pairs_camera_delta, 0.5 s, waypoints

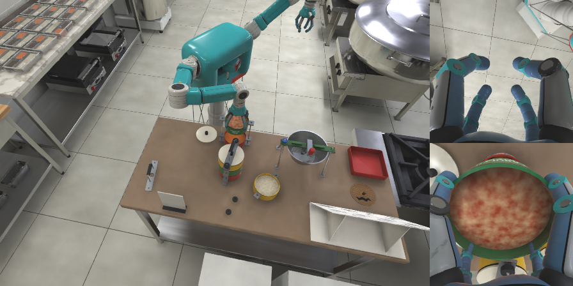R 120 -121 1324, 0 59 81, 56 67 -49, 124, tips 0 -70 123, 68 0 123, 0 67 123, -68 0 123. L 509 -666 1413, 0 59 81, -71 57 -41, 42, tips 0 28 123, 28 0 123, 0 -28 123, -28 0 123. Base. Camera 1201, 0 -59 -81

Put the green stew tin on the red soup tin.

R: position x=+0 y=+25 z=+34 rotation rx=+0.0 ry=-0.2 rz=-0.4 grip=-15 thumb thumb_x=+0 thumb_y=+15 thumb_z=+4 index index_x=-40 index_y=+4 index_z=+2 middle middle_x=+0 middle_y=-39 middle_z=+1 ring ring_x=+37 ring_y=+4 ring_z=+3 | L: position x=+0 y=+0 z=+0 thumb thumb_x=+0 thumb_y=+0 thumb_z=+0 index index_x=-1 index_y=+0 index_z=+0 middle middle_x=+0 middle_y=+1 middle_z=+0 ring ring_x=+1 ring_y=+0 ring_z=+0 | base forward=+0 left=+0 turn_left=+0.0
